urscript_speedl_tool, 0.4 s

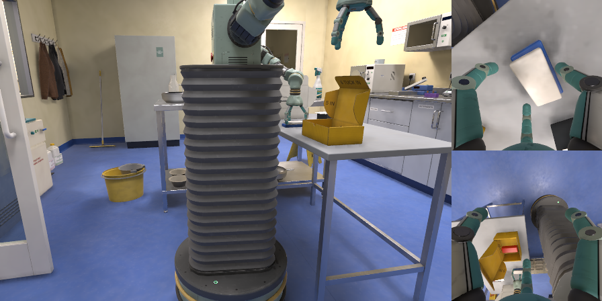R 375 -108 873, 0 100 0, -90 0 43, 138, tips 0 -77 146, 66 39 147, -67 39 147. L 393 233 1584, -1 100 0, -18 0 98, 105, tips 0 61 147, 52 -30 147, -53 -30 147. Base. Camera 1071, 0 25 97, 100 1 0

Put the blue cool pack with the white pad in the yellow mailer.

speedl(in_tool([0.000, 0.000, 0.000, 0.00, 0.00, 0.00]), a=5) # right
rq_move(7) # right
set_thumb([0.000, 0.000, 0.000]) # right
set_index([0.000, 0.000, 0.000]) # right
set_middle([0.000, 0.000, 0.000]) # right
speedl(in_tool([0.000, 0.001, 0.024, 0.00, 0.00, 0.00]), a=5) # left
rq_move(65) # left
set_thumb([0.000, 0.000, 0.000]) # left
set_index([0.000, 0.000, 0.000]) # left
set_middle([0.000, 0.000, 0.000]) # left
set_base([0.000, 0.000, 0.000])
